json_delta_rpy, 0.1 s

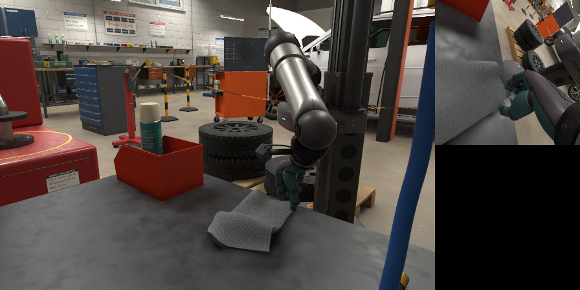R 235 495 15, -10 -2 -99, 16 -99 1, 41, tips 15 22 124, 21 76 125, 4 79 125, -13 77 122, -28 79 110. Camera 430 1182 346, -3 -97 -26, -100 3 0

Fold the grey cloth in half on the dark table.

{"arm": {"position": {"x": 0.0, "y": -0.8, "z": 0.2}, "rotation": {"roll": 0.0, "pitch": -0.1, "yaw": 1.4}, "grip": 0.17, "thumb": {"thumb_x": -0.2, "thumb_y": 2.5, "thumb_z": -0.7}, "index": {"index_x": 0.0, "index_y": -2.9, "index_z": -0.4}, "middle": {"middle_x": 0.0, "middle_y": -2.7, "middle_z": -0.4}, "ring": {"ring_x": 0.0, "ring_y": -2.6, "ring_z": 0.0}, "little": {"little_x": 0.0, "little_y": -2.7, "little_z": 0.0}}}
